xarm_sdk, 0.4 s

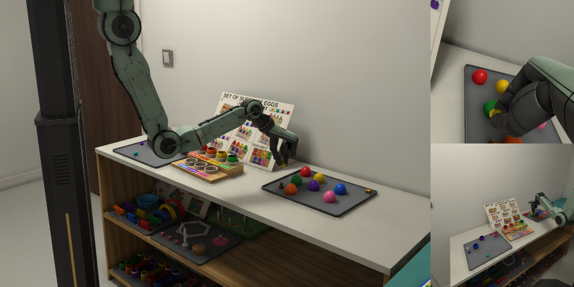R 676 91 860, 9 -1 -100, 100 -2 9, 3, tips 19 35 149, 23 61 150, 9 54 76, -13 52 67. Camera 45 -1455 1468, 21 93 -31, 97 -23 -1
arm.set_servo_cartesian([675.7, 91.5, 859.5, 174.6, 0.2, 88.8])
arm.set_gripper_position(21)
arm.move_thumb(19.0, 35.4, 148.8)
arm.move_index(22.6, 60.9, 149.8)
arm.move_middle(8.7, 53.7, 76.4)
arm.move_ring(-13.5, 52.2, 66.9)

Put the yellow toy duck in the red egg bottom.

arm.set_servo_cartesian([601.8, 191.4, 865.1, 175.1, 0.0, 89.0])
arm.set_gripper_position(0)
arm.move_thumb(21.1, 49.4, 145.0)
arm.move_index(23.6, 55.8, 146.8)
arm.move_middle(8.7, 53.8, 76.3)
